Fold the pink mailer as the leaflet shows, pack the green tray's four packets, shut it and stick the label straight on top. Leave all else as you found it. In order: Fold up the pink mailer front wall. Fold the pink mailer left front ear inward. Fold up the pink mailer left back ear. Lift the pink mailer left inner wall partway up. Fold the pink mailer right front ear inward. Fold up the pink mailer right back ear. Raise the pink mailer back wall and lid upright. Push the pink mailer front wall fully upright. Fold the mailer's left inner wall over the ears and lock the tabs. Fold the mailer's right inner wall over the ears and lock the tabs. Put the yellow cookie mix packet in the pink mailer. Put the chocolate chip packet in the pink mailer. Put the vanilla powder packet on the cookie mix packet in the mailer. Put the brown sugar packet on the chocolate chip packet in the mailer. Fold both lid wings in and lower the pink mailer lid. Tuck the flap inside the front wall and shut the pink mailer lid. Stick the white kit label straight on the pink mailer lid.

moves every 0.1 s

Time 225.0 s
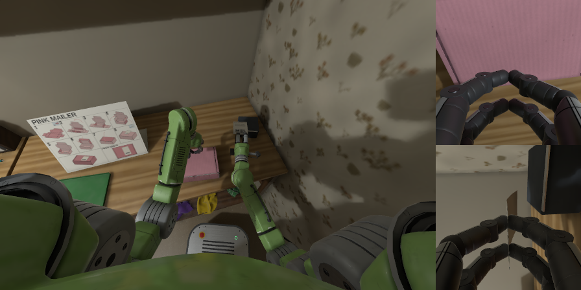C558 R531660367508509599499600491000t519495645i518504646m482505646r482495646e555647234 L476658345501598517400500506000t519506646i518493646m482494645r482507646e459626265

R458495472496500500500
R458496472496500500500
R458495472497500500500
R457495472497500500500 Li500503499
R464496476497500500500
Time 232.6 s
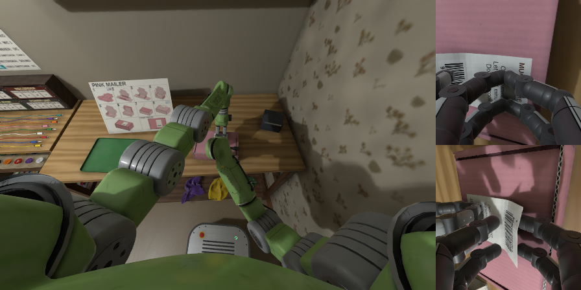C558 R507670356505584555493555417016t519484646i518516646m482516646r482484646e542641257 L509674375498597475508525596000t519501644i518492646m482493646r482502644e484588323

R500501497490500501500
R499500493
R500501490i500500501
R500500488i500503501
R500500484i500506501
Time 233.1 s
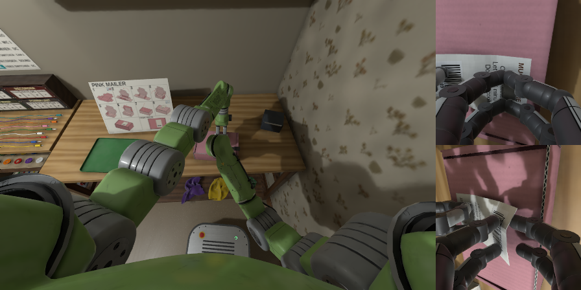C558 R506670352503587550493550414008t519484646i518508646m482516646r482484646e542640258 L509674375498597474508526596000t519500644i518492646m482493646r482502644e484587323

R499500481i500509501
R499499486i500512502 Lm500543469
Ri500509501 L497510497i500543469
Ri500502500
Ri500498499
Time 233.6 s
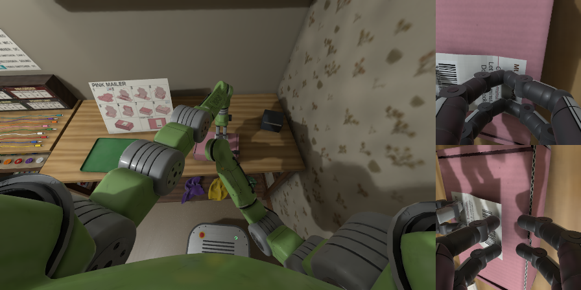C558 R506670348504587550493550414018t519484646i518518647m482516646r482484646e543640256 L509674375498597475508525596000t519500644i518492646m482493646r482502644e484588323

hold
hold
hold
R500501501
hold
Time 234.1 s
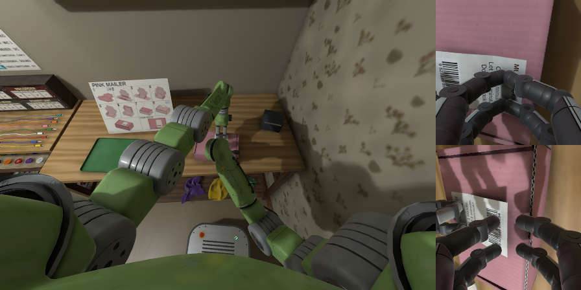C558 R506671349504587550493550414016t519484646i518516646m482516646r482484646e543640256 L509674375498597475508525596000t519500644i518492646m482493646r482502644e484588323

hold
R499500500
hold
R501496493500501500500
R504490480500502500500
R514484473
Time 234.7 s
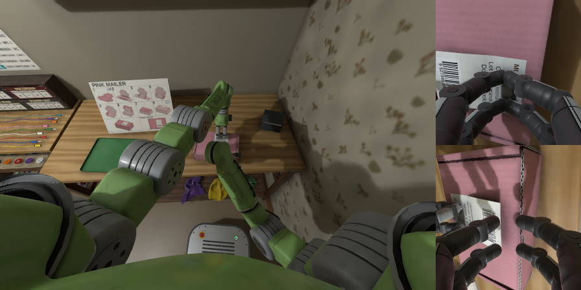C558 R507668343505587550491550414016t519484646i518516646m482516646r482484646e544641253 L509674375499597474508526596000t519500644i518492646m482493646r482502644e484588323

R530481477
R543479483
R547478485
R547478485
R547478485
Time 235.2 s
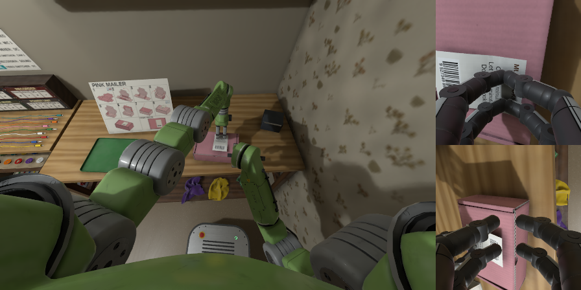C558 R529656334504586550491550414016t519484646i518516646m482516646r482484646e552640242 L509674375498597475508525596000t519500644i518492646m482493646r482502644e483588323

R537483489
R518491495
hold
hold
hold
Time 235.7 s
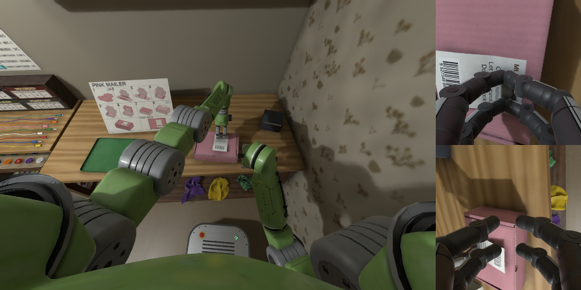C558 R537652331505587550491550414016t519484646i518516646m482516646r482484646e553639238 L509674375499597475508525596000t519500644i518492646m482493646r482502644e483588323

R500501500 L499506498500501501500e500508496
L500503498500502501500e500516493
L500503495502502500500e496543483
L499503488504501500500m500543468e493559472
L497504481505500500500e492556468
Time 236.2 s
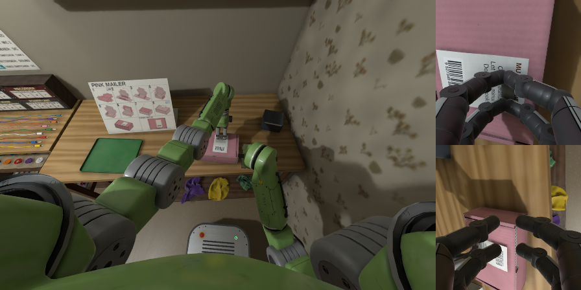C558 R537653331505587549491550414016t519484646i518516646m482516646r482484646e553639237 L509673372498598478510522597000t519501644i518492647m482493646r482502644e482603316

L497504476506500500500
L497504474506500500500
L497504474506500500500
L496505475506500499500t499476483i500542469m500542468r500465473
L496504475506500499500t499482488i500534477m500534477r500472481
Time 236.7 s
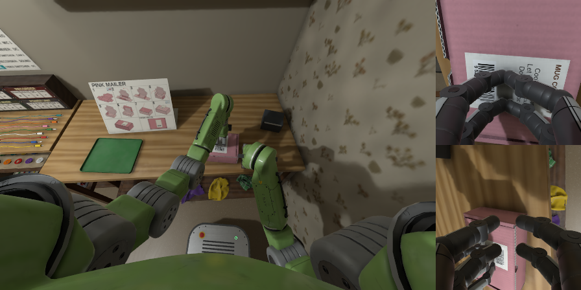C558 R537653331505587550491550414016t519484646i518516646m482516646r482484646e553639237 L508674362500600491510509599000t519501644i518492646m482493646r482502644e477623299

L497504475506500500500t500489493i500526485m500526485r500481488
L497504476506500500500t500495496i500516492m500516491r500490494
L497504477505500500500t500502500i500505498m500506497r500500499
L498504485t500503500i500502499m500503499r500501500
L497499493500500500500m500502499
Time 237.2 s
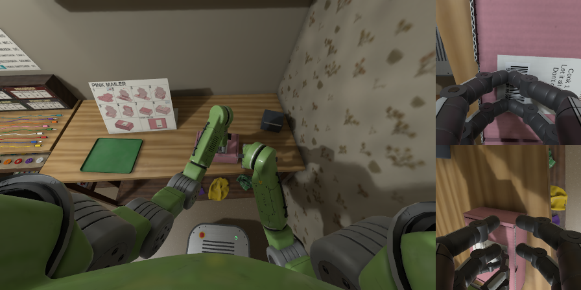C558 R537653331505587550491550414016t519484646i518516646m482516646r482484646e554639238 L507674353500600500510500599000t519506645i518494646m482495646r482507645e474632287

L488485495501500500500r500499499
L477471494503500500500
L465472491504500499500t500504501i500499501m500498501r500502501
L455480489505500499500r500503501
L449484488506500500500t500503501
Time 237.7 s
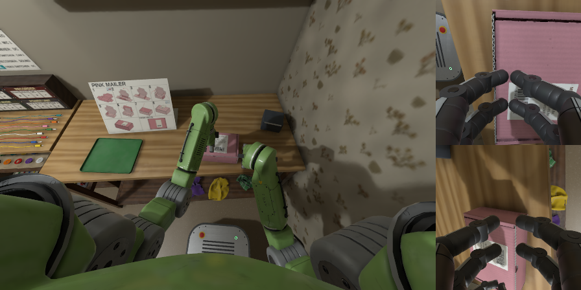C558 R537653331505587550491550414016t519484646i518516646m482516646r482484646e554639237 L490663349502600508510492599002t519510645i518492647m482492647r482509646e467632280

L449485489506500500500i500501501m500500501r500500501
L449485490505500500500i500502500m500501500
L449485490505500500500t500501501m500502500
L450485489506499500500t500503501r500497500
R500499499 L455487489506499501500t500502500i500502499m500501499r500500499
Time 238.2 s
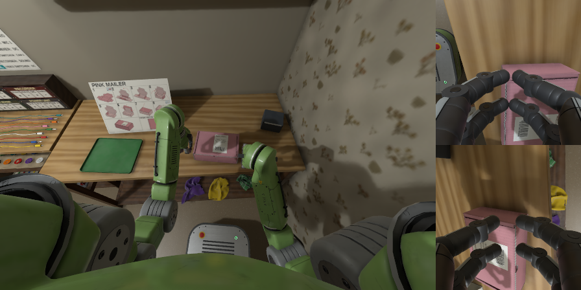C558 R537653331505587549491550414016t519484646i518516646m482516646r482484646e554639237 L464655345503598519510481598003t519512646i518493647m482493647r482508647e457633268

L472492493503500501500t500489494i500519490m500518490r500483491
Lt500477487i500533478m500533478r500469479
L499499500t500472483i500537470m500539469r500462471
Lt500480489i500528480m500530479r500470480e499484490
Lt500487493i500519488m500521487r500479488
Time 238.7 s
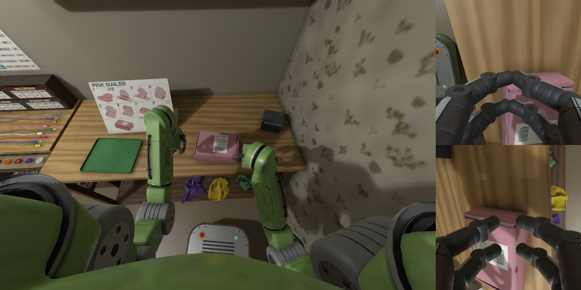C558 R537653331505587549491550414016t519484646i518516646m482516646r482484646e554639237 L459654344502598520510480597000t519508644i518499644m482497645r482506644e455633266

Lt500494496i500510494m500511493r500489494
R500499498t500496500i500505500m500504500r500496500 L499498498t500498498i500505497m500506496r500494497
R502497497t500490500i500510500m500510500r500490500 L497497498t500509501i500491501m500493500r500507500
R505495497t500485500i500515500m500515500r500485500 L495495498t500526503i500469504m500471503r500527503
R506494497t500483500i500518500m500518500r500482500 L494494497t500532502i500457503m500459502r500539502
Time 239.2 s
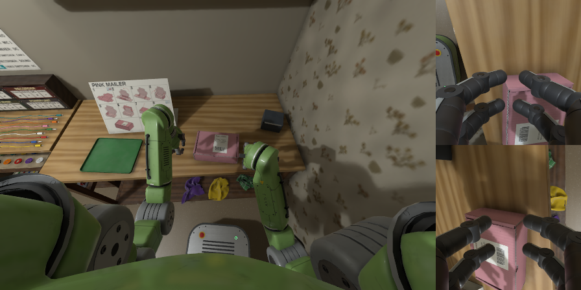C558 R538651330505587550491550414039t519472646i518527646m482527646r482473646e554639237 L458652344502598520510479597026t519525647i518483647m482482647r482520646e455632266

R506494496t500482500i500519500m500519500r500481500e500500500 L494494497t500528500e499493496
R506493496e500499500 L494494497t500514499m500480499r500519499e499493496
R506493496e500500500 L494493497m500493499r500506499e499493497
R506494496t500498500e500502500 L494493497t500500501i500498499e499494498
R505494497 L494494497t500499500m500501500
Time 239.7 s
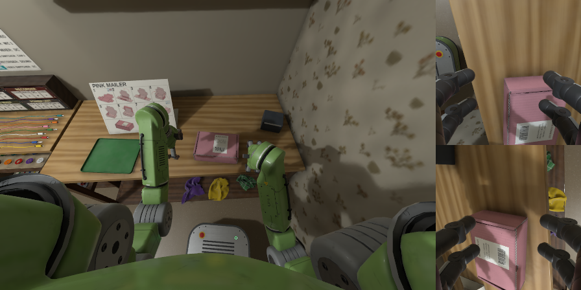C558 R541649329505587550491550414069t519457646i518542646m482542646r482458646e554640237 L455650343502598520510479597074t519545646i518455647m482455647r482545646e454629264

R505494497 L494494498i500501499r500499500
R505495497 L495494498i500501500
R503497497 Lt500499500
R501498498 Lr500499500
L500499499i500501500m500501500r500499500
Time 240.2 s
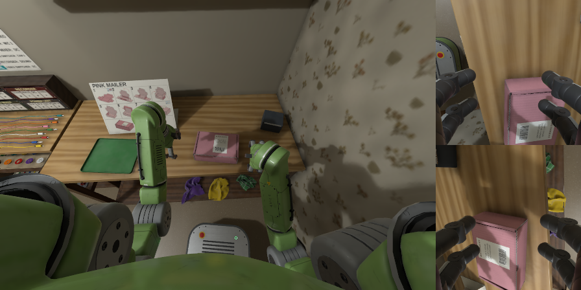C558 R543647328505587550491550414070t519457646i518543646m482543646r482457646e554639237 L453648342502598520510480597071t519543646i518456647m482456647r482544646e454628264

hold
Lr500499500
hold
R501499498
R501499497
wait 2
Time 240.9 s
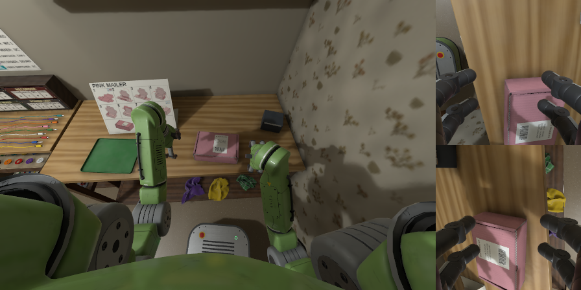C558 R543647328505587550491550414070t519457646i518543646m482543646r482457646e554639236 L453648342502598520510480597071t519543646i518457647m482456647r482543646e454628264

hold
hold
hold
hold
hold
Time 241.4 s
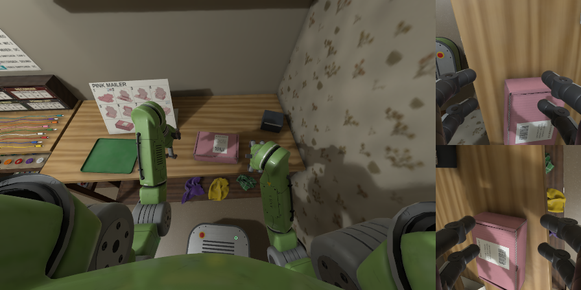C558 R543647328505587550491550414070t519457646i518543646m482543646r482457646e554639236 L453648342502598520510480597071t519543646i518457647m482456647r482543646e454628264

hold
hold
hold
hold
hold
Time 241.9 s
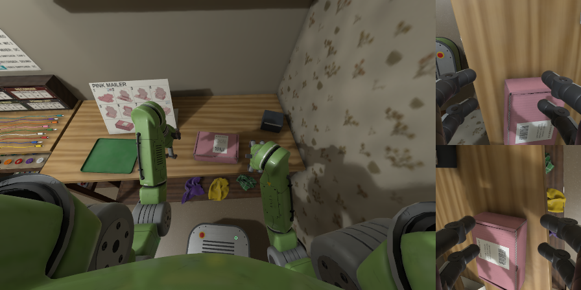C558 R543647328505587550491550414070t519457646i518543646m482543646r482457646e554639236 L453648342502598520510480597071t519543646i518457647m482456647r482543646e454628264

done
